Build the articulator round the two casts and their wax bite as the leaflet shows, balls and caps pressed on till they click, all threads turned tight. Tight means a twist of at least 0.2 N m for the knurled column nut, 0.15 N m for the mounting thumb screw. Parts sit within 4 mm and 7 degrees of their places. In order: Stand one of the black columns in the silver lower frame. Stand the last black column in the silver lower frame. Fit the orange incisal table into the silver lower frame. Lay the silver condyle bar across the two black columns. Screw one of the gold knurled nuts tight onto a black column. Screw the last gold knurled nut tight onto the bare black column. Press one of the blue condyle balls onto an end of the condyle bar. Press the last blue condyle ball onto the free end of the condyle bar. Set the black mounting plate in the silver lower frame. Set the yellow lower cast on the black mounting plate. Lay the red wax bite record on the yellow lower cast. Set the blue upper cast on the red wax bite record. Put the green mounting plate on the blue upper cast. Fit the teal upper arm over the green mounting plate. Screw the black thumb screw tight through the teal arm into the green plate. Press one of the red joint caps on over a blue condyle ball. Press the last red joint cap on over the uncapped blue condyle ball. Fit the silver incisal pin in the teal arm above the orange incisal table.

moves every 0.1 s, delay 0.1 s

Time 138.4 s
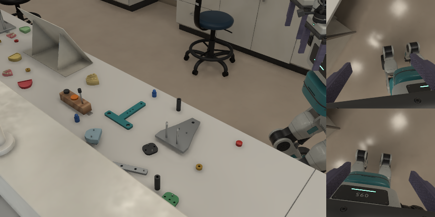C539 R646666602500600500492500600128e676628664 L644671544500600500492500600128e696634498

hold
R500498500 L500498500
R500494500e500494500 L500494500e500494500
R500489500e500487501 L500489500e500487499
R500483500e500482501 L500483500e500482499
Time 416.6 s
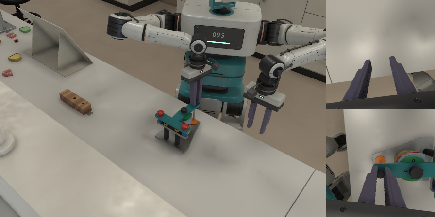C539 R529708519502600497424500435015e454629533 L581702473500600500424500565040e649627506

hold
hold
R500500500500500500515
hold
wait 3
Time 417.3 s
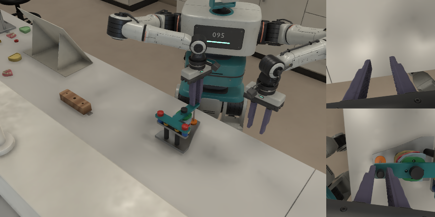C539 R529708519502600497424500434030e454630533 L581702473500600500424500565040e649627506

hold
R500492500
R500478500
R493468501500502500500
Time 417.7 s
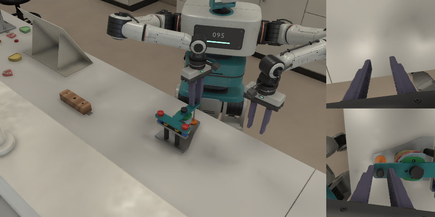C539 R529707519502600497424500434030e454629533 L581703473500600500424500565040e649627506

R481465503501504501500e484483520
R470466505501505501500
R464470506501506500500
R461473506501507500500
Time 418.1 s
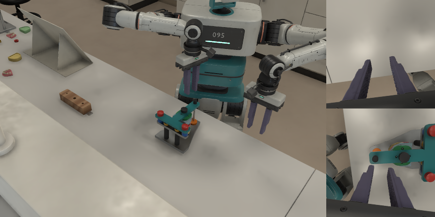C539 R521692521501600497421499439030e448623541 L581702473500600500424500565040e649627506

R460473506501508501500
R461473507501508501500e479499532
R461474507501508501500e481500532
R460474506501508501500e484502529
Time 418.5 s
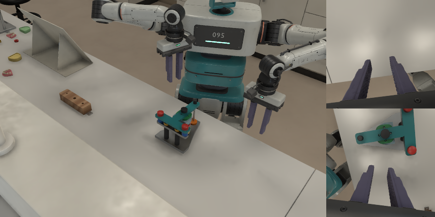C539 R504680523502600498415500448030e435623556 L581703473500600500424500565040e649627506

R460473506501507501500e486504527
R465476506501507501500e491503521
R472481504501506501500e494502515
R482488502501503501500
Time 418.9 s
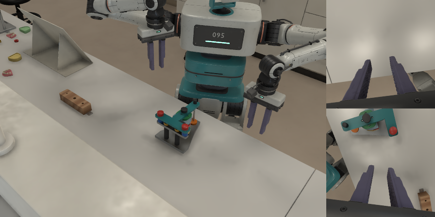C539 R487668526501600499409501458030e429625569 L581703473500600500424500565040e649627506

R492495501
hold
hold
hold
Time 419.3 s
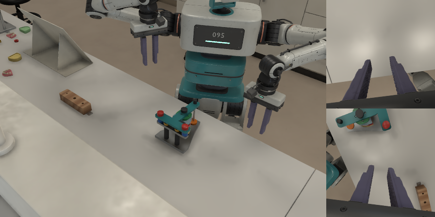C539 R482665527501600500408501461030e428626571 L581702473500600500424500565040e649627506

hold
hold
R501501500
hold
hold
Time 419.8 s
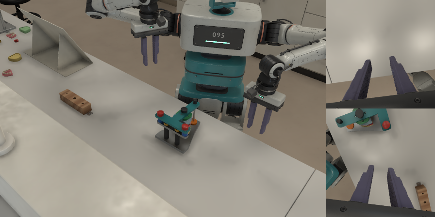C539 R482665527500600500408500461030e428626571 L581702473500600500424500565040e649627506

hold
hold
hold
hold
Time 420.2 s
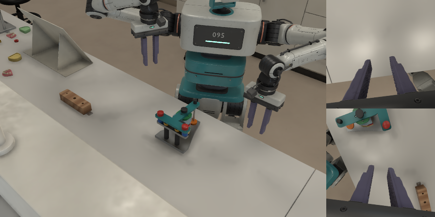C539 R482665527500600500408500461030e428626571 L581702473500600500424500565040e649627506

hold
hold
hold
hold
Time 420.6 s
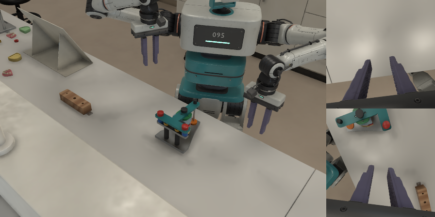C539 R482665527500600500408500461030e428626571 L581702473500600500424500565040e649627506

done
